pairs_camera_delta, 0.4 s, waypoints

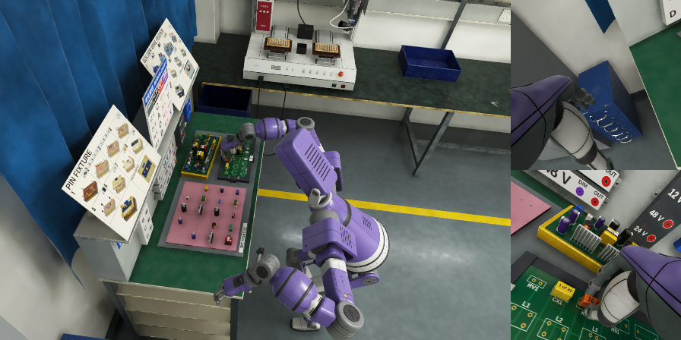R -149 -63 1991, -4 70 71, -98 -16 10, 9, tips 15 33 124, 24 56 126, 6 57 125, -10 43 56. L -79 447 1330, -6 67 74, 98 -10 17, 96, tips 15 12 123, 21 -106 124, 4 -106 125, -13 -107 122. Base. Camera 1480, 6 -68 -73

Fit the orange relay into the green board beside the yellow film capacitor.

R: position x=+0 y=+3 z=+4 rotation rx=+0.1 ry=-0.1 rz=+0.0 grip=-9 thumb thumb_x=+2 thumb_y=+11 thumb_z=-3 index index_x=-2 index_y=-6 index_z=-2 middle middle_x=+0 middle_y=-5 middle_z=-2 ring ring_x=+0 ring_y=+0 ring_z=+0 | L: position x=+0 y=+0 z=+0 | base forward=+0 left=+0 turn_left=+0.0
